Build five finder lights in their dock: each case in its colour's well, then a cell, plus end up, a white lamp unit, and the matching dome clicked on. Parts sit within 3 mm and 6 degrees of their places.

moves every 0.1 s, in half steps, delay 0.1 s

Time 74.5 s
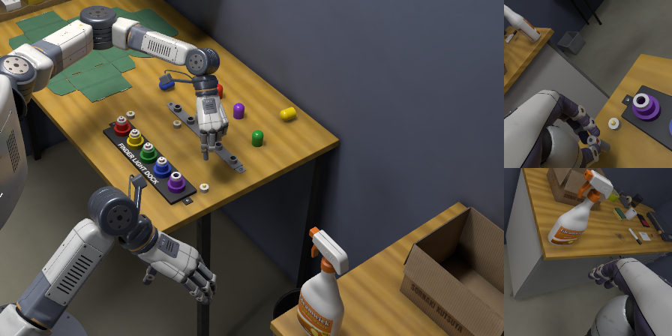C544 R479776457500600500599500487096t515488623i521606624m504606625r487607622l472604602e403772412 L481822605500600500473500596005t515465624i524443626m506445625r490458557l478459552e407774672

L421496440499486502500m500504498r500499499
L445514457
L470522477497496501500
L490516492498498499500
hold
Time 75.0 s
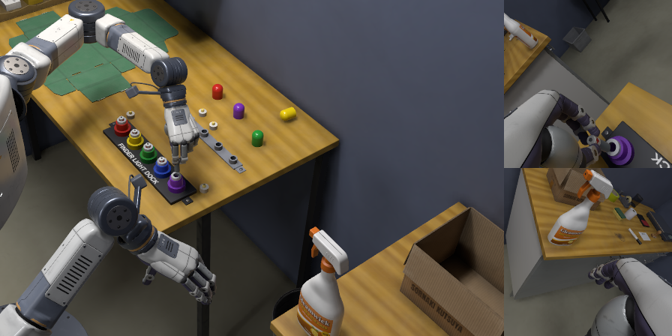C544 R479776457500600500599500487096t515488623i521606624m504606625r487607622l472604602e403772412 L467823594500600500465500594005t515464624i524443626m506445624r490457556l478458551e402773675

hold
hold
L502504501497500503500
L501508503494500506500
L501514503494500504500
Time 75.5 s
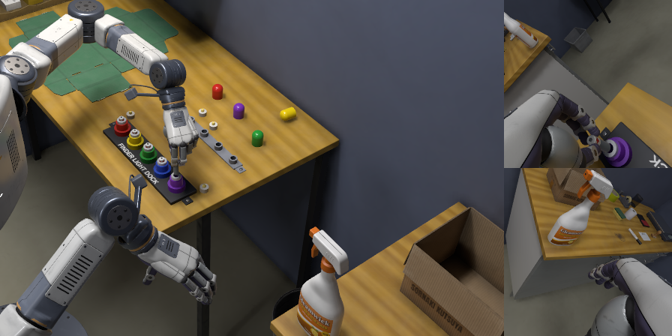C544 R479776457500600500599500487096t515488623i521606624m504606625r487607622l472604602e403772412 L467825594499600498465502593005t515464624i524443626m506445624r490457556l478458551e402773675

L500518500
L500526500
L500536500
L500540500
L500534500
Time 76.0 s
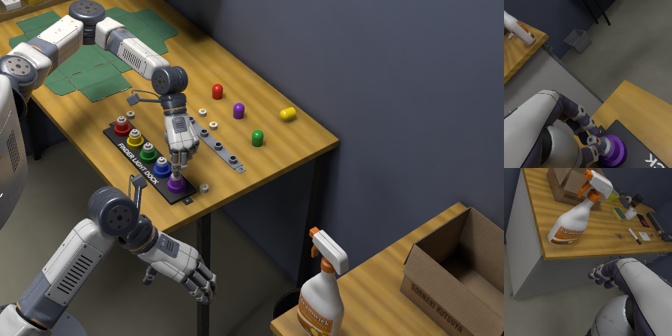C544 R479776457500600500599500487096t515488623i521606624m504606625r487607622l472604602e403772412 L467830594498600496465503594005t515464624i524443626m506445624r490457556l478458551e402774674

L500524500
L502514501
L500508500
hold
hold
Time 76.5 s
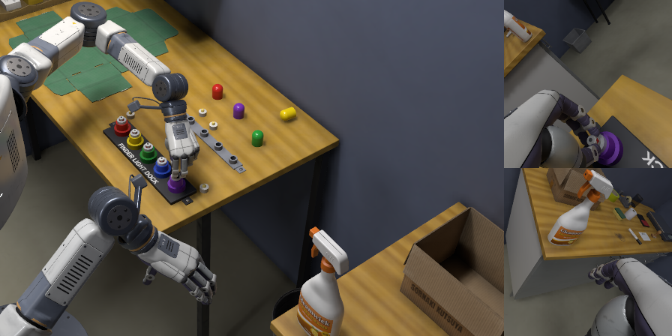C544 R479776457500600500599500487096t515488623i521606624m504606625r487607622l472604602e403772412 L467835594498600496465503593005t515465624i524443625m506445624r490457556l478458551e402776674

Lt501491497i499506498m500502499
Lt500497499i500502499m500501499
Lt500501500i500499500m500499500
Lt500503500i500497500m500497500
Lt500504500i500495500m500496500
Li500496500
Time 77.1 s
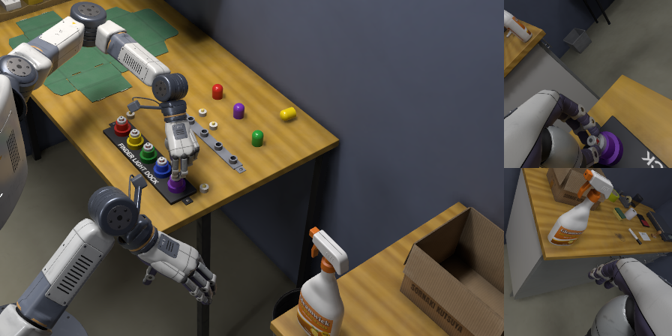C544 R479776457500600500599500487096t515488623i521606624m504606625r487607622l472604602e403772412 L467835594498600496465503593010t515467624i524442625m506443624r490457556l478458551e402776674

Lt500501500i500496500m500496500r500500501l500500501
Lt500499500m500496501
L500496500t500504500i500493500m500490501r500501502l500501502
L499478502t500508500i500491500m500485501l501502503
L494458511500498500500t500508500r500502506l501503504
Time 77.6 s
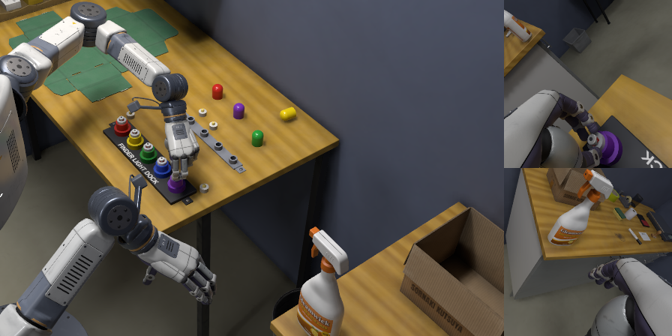C544 R479776457500600500599500487096t515488623i521606624m504606625r487607622l472604602e403772412 L467835594498600496465503594021t515471624i524434625m506435625r490458557l478459552e402775674

L479452541500490500500m500496500
L461464575500484500500l500500505
L447484602502478501500r500500502l500499503
L442500611502478501500r500500502l500499503e379444523
L442512611502476501500r500500502e383450512
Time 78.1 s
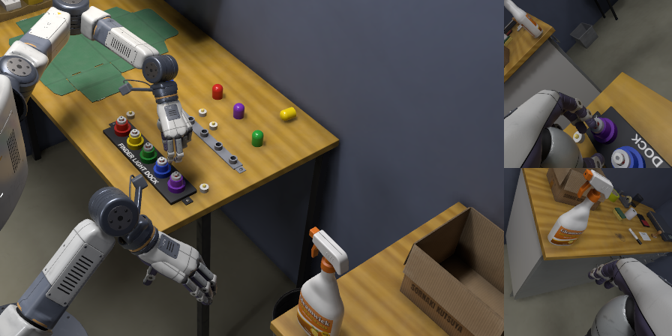C544 R479776457500600500599500487096t515488623i521606624m504606625r487607622l472604602e403772412 L459827609499600497454502589034t515477624i524428625m506428625r490460563l478461558e382765680

L442514611502476501500r500500502e382452503
L442512611502476501500t500501500
L439514612502478501500
L441514613503478499500
L444514612503476499500
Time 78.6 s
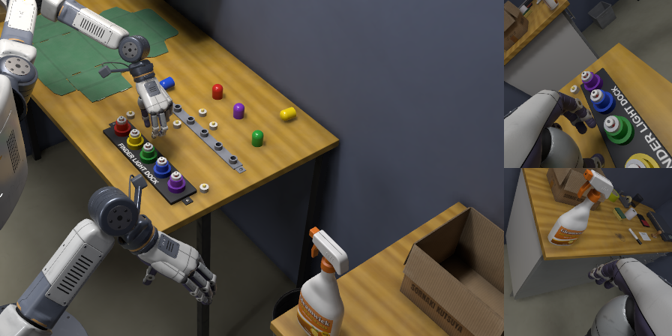C544 R479776457500600500599500487096t515488623i521606624m504606625r487607622l472604602e403772412 L445830636499600498438501579035t515478624i524428625m506428625r490460566l478460560e356754678

L442514611502476501500
L442516611502476501500
L444522605502478501500
L449530597502480501500
L462538571502486501500
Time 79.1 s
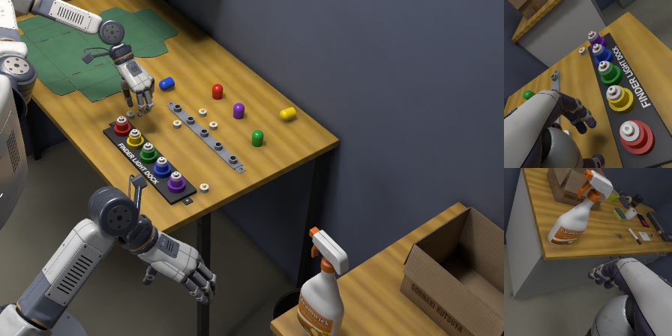C544 R479776457500600500599500487096t515488623i521606624m504606625r487607622l472604602e403772412 L431834662500600499424501565035t515478624i524428625m506428625r490460566l478460560e340752673

L478540545502492501500
L491528518502496501500
hold
hold
hold
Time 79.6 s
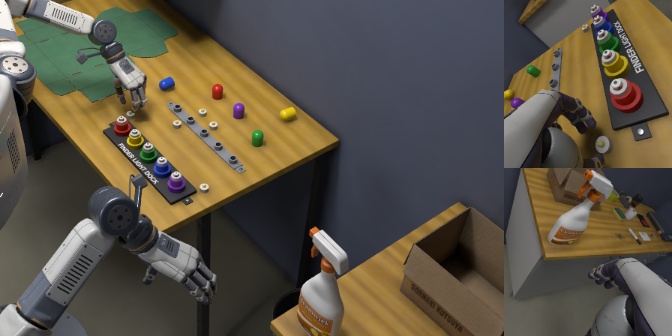C544 R479776457500600500599500487096t515488623i521606624m504606625r487607622l472604602e403772412 L427840670500600500420500561035t515478624i524428625m506428625r490460566l478460560e339754673

hold
L502516501
L502534501t500496500i500504500m501504500
L502544501
L502540501i500504500m500504500
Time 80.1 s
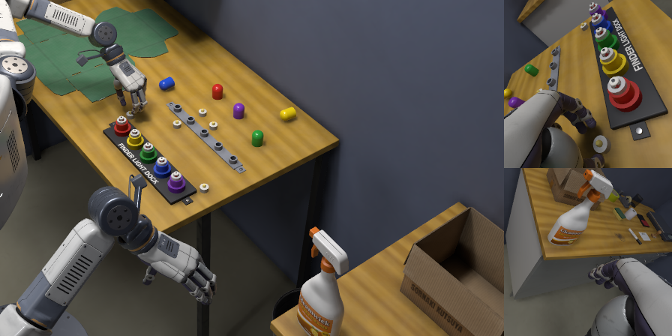C544 R479776457500600500599500487096t515488623i521606624m504606625r487607622l472604602e403772412 L427843670500600500420500561033t515477624i524429625m506429625r490460566l478460560e341755674

L500524500t500497500i500504500m500504500
L500510500i500504500m500504500
Li500504500m500504500
Lt500497500i500505500m500504500
Li500505500m500504500
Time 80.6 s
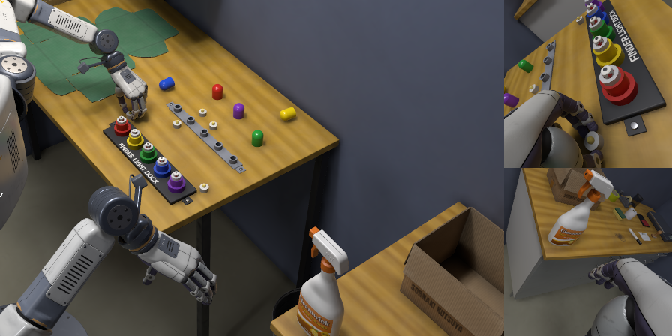C544 R479776457500600500599500487096t515488623i521606624m504606625r487607622l472604602e403772412 L427848670500600500420500561022t515473624i524436625m506435625r490460566l478460560e342757675

Lt500502500i499500500m500504500
Li500499500m500505500
Lt501495499i499503499m500501499
Lt501487498i499506499m500501499r500500497l501500498
Lt501489498
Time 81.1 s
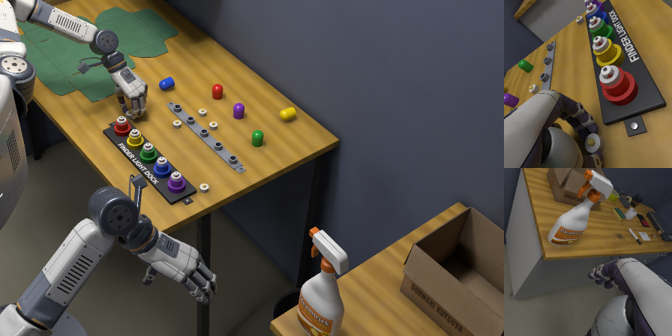C544 R479776457500600500599500487096t515488623i521606624m504606625r487607622l472604602e403772412 L427848670500600500420500561019t515473624i524439625m507440625r490460566l478460559e342757675

Lm500502499r500500497l501500497
L499488497i499507498m499504498r500500497
L499468491l500500498
L496444475r500500497l500500498
L492424451t500491498m500502499r500500497l500500498
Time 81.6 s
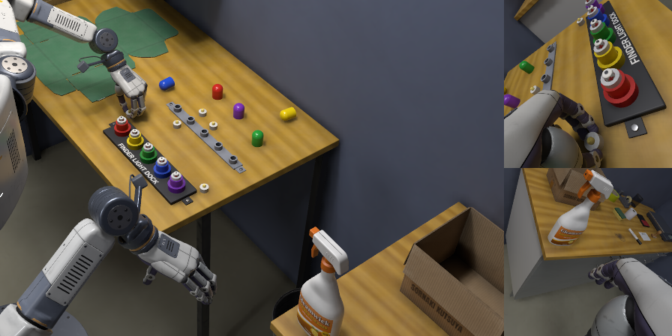C544 R479776457500600500599500487096t515488623i521606624m504606625r487607622l472604602e403772412 L427845669500600500420500561017t515471624i523439626m506439624r491460561l479460556e340755673

L489418430
L486422414r499499498l500499498
L487448421t501490497m500503499l500499498
L490484439t502489497m500504499r500499498l500499498
L495508466t502488497i499508498r500499499l500499498
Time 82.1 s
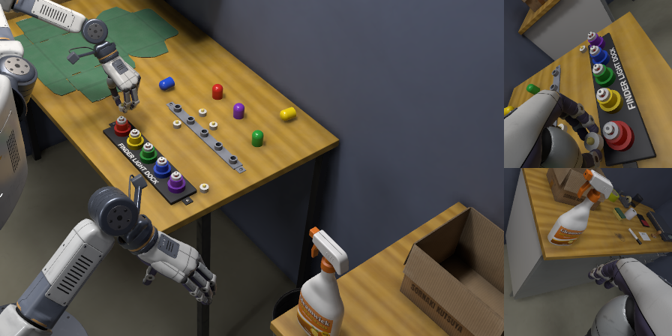C544 R479776457500600500599500487096t515488623i521606624m504606625r487607622l472604602e403772412 L424828652500600501420499561017t514471624i523439626m506439624r490459558l478459553e334745668

L498512487t501492498i499506498m500503499r500499499
Lr500499499
Lr500499499
Lr500499499
hold
